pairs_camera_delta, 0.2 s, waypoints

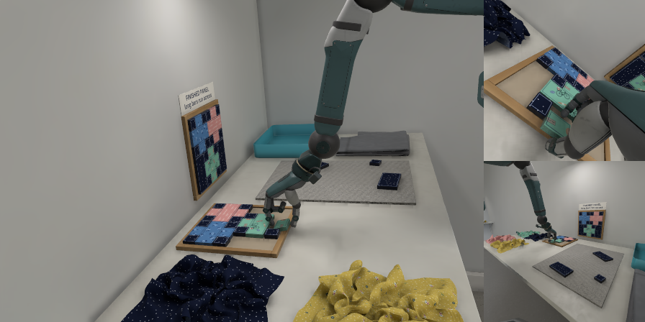R 106 159 1081, 8 97 24, -93 -1 36, 27, tips 15 18 124, 15 75 126, 6 44 74. Base. Camera 518, -10 -95 -30

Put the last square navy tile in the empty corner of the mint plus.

position x=+1 y=-6 z=-2 rotation rx=+2.7 ry=-3.2 rz=+9.2 grip=-1 thumb thumb_x=+1 thumb_y=+0 thumb_z=+0 index index_x=+0 index_y=+0 index_z=+0 middle middle_x=+0 middle_y=+0 middle_z=-1 | base forward=+0 left=+0 turn_left=-0.1
